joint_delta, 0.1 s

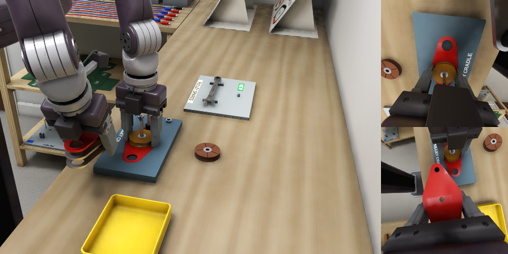R joints 12 22 54 88 46 33 30, 373 -166 100, -5 41 -91, 100 10 -1, 68. L joints -31 47 34 80 1 20 -60, 403 -15 32, -1 0 -100, -100 0 1, 55. Torso joints 858. Base. Camera 725 -704 517, -25 82 -52, 95 32 4

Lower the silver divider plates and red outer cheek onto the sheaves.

R501499499501499501500490 L499500500500500501501517 B500500500
